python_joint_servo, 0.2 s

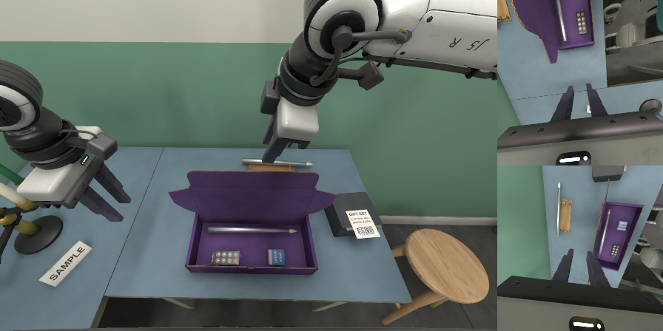R joints 102 30 -86 113 -90 84 -3, 440 -43 1063, 26 16 -95, -97 7 -25, 33. L joints 108 68 -105 129 96 -87 -31, 348 271 983, 0 0 -100, -100 2 0, 31. Torso joints 396. Base. Head 0 50. Camera 147 0 1360, 64 0 -77, 0 -100 0
right.servo_j([1.782, 0.521, -1.505, 1.971, -1.579, 1.469, -0.055])
right.gripper.move(0.033)
left.servo_j([1.882, 1.182, -1.840, 2.250, 1.670, -1.512, -0.539])
left.gripper.move(0.031)
torso.move(0.396)
base.move(0.000, 0.000, 0.000)
head.move(-0.002, 0.874)

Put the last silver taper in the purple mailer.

right.servo_j([1.746, 0.516, -1.517, 1.782, -1.597, 1.449, -0.232])
right.gripper.move(0.036)
head.move(0.000, 0.874)
